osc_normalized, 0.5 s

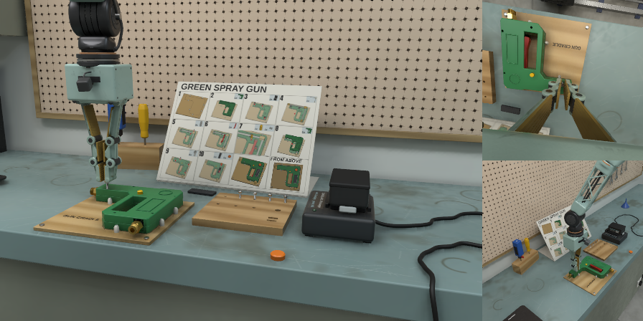R 791 154 82, 0 0 -100, 0 100 0, 8. Camera -65 -395 349, 94 25 -24, 26 -97 1

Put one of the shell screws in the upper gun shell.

[0.000, 0.000, -0.054, 0.000, 0.000, 0.000, 1.00]
